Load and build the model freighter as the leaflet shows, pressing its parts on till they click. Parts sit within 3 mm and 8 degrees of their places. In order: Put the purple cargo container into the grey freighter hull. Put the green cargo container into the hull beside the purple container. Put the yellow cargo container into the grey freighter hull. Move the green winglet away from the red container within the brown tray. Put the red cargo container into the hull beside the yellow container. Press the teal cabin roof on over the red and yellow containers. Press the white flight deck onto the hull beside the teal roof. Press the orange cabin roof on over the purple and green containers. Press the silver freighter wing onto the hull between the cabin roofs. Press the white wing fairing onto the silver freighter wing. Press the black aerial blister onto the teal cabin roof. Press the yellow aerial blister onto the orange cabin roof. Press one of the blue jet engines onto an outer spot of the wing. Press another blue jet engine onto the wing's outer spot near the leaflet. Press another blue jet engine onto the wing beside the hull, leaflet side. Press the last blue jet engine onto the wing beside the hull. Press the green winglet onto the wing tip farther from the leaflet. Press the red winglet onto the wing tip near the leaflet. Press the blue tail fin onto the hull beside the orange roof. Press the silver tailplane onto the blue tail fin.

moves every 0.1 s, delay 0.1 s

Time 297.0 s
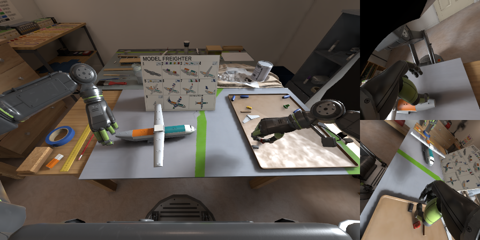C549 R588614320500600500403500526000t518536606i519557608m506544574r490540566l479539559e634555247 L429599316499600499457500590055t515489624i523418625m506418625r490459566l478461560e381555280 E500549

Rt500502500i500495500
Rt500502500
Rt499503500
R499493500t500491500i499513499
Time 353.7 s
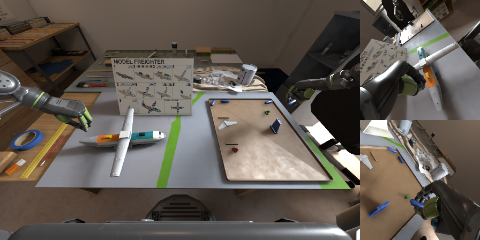C549 R638595365500600500454500589011t515533624i524559626m506560625r490542556l478542551e623559277 L409594321499600500403499476000t515459624i523450625m506450625r490459560l478460555e367552246 E500549

L553490486501481499500
L552491486500481498500
L546492487499483498500
L539493489500485499500
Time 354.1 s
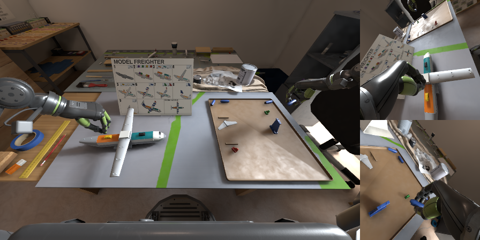C549 R638595365500600500454500589011t515533624i524559626m506560625r490542556l478542551e623559277 L431590315499600501413499450000t515459624i523450625m506450625r490459560l478460555e367551244 E500549

L528495492500489499500e502497513
Re501498499 L518496495500493499500e502496510
L509498497500496499500
hold
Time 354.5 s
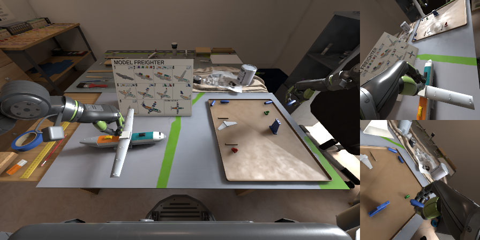C549 R638596365500600500454500589011t515533624i524559626m506560625r490542556l478542551e623559277 L445588312500600500423500436000t515459624i524450625m506450625r490459560l478460555e368551249 E500549

hold
hold
hold
hold
B498503500
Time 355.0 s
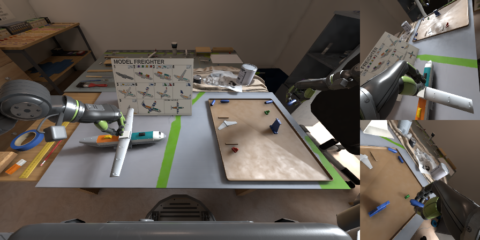C549 R638595365500600500454500589011t515533624i524559626m506560625r490542556l478542551e623558277 L445588312500600500424500435000t515459624i524450625m506450625r490459560l478460555e368551250 E500549

B492511500
L498499498500500500500 B483523499
B475534499
R495494496501500499500 B470542499
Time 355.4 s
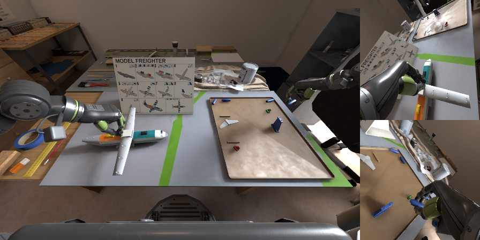C550 R637596364499600499454500589011t515533624i524559626m506560625r490542556l478542551e622558275 L445588311499600500424499435000t515459624i524450625m506450625r490459560l478460555e366550248 E500549

B467546499
B466546498
B469543498
B474536499
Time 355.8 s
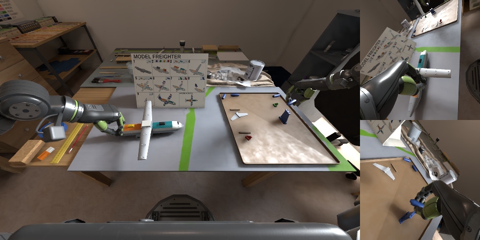C549 R638595365500600500454500589011t515533624i524559626m506560625r490542556l478542551e624558277 L445588311500600500424500435000t515459624i524450625m506450625r490459560l478460555e368551250 E500549

B480527500
B488516500
hold
hold
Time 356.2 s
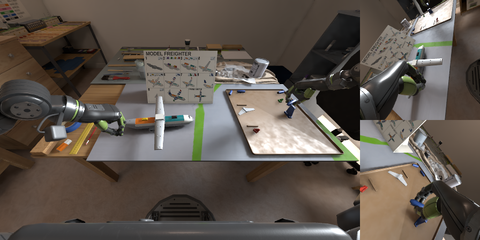C549 R638594365500600501454500589011t515533624i524559626m506560625r490542556l478542551e625558278 L446588312500600500424501435000t515459624i524450625m506450625r490459560l478460555e369551251 E500549

hold
hold
hold
R488497496500501500500 L501500508
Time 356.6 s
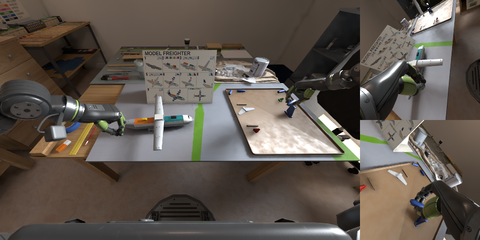C549 R637596365500600500454500589011t515533624i524559626m506560625r490542556l478542551e623558276 L445588311500600500424500435000t515459624i524450625m506450625r490459560l478460555e367551249 E500549

R477498494500502500500 L506501520500501500500
R465500491500503500500 L511503534500503500500
R453499488500504500500 L514504546500503500500
R444499485500504500500 L517505554500503500500
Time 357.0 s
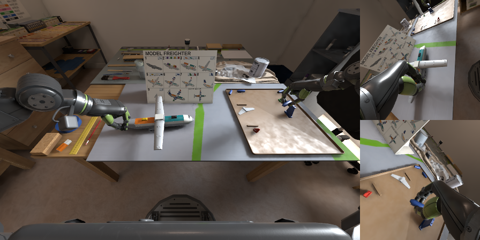C549 R629595363500600500457500590011t515533624i524559626m506560625r490542556l478542551e627559270 L448588320500600500423500437000t515459624i524450625m506450625r490459560l478460555e370551259 E500549

R438499484501504501500t501512497i498492497r500501500 L518505558501503500500e526504550
R436499484501505501500 L518505559501503500500e529502547
R436498483500505501500 L518505560501504500500e533502545
R436499483499504501500e499499504 L519505560501504500500
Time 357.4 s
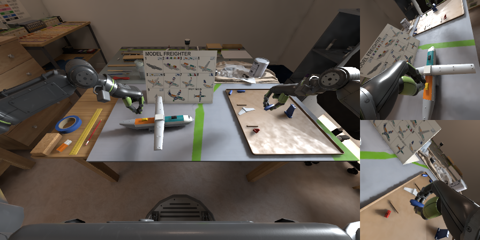C549 R603596356500600501463499593011t514532624i523558626m506560625r490543556l478542551e630559261 L456591345500600499420499440000t515459624i524450625m506450625r490459560l478460555e381553281 E500549

R437498484500504501500e496499511 L519504560502503500500
R440498484500505501500 L517504557502503500500
R442499484500505501500 L516505554501503500500
R440498485500505500500 L514511545501502500500
